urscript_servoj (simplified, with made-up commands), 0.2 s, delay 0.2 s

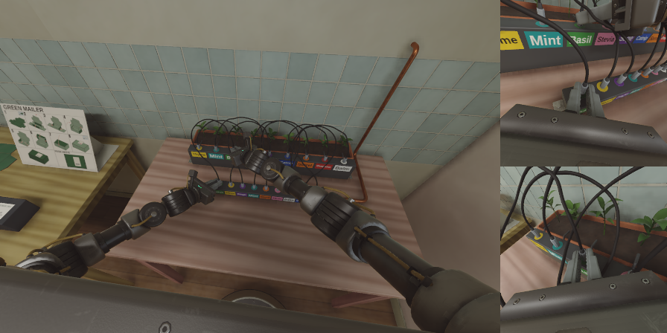R joints 47 -8 -60 46 -6 -20 39, 699 150 120, 69 56 -46, 64 -77 0, 11. L joints 13 38 -45 96 -3 -19 40, 560 201 58, 77 -44 -45, -50 -87 -1, 11. Torso joints 864. Base. Camera 115 6 735, 63 8 -77, 12 -99 0
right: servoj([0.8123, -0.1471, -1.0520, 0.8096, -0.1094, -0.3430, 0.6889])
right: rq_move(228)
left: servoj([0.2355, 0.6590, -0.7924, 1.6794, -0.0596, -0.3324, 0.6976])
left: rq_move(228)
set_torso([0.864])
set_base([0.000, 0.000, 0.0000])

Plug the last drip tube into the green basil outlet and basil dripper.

right: servoj([0.8369, -0.1921, -1.0489, 0.6775, -0.1397, -0.3165, 0.6923])
right: rq_move(254)
left: servoj([0.2575, 0.6465, -0.8044, 1.6266, -0.1130, -0.3505, 0.7240])
left: rq_move(254)
set_torso([0.862])
set_base([0.000, 0.000, -0.0001])
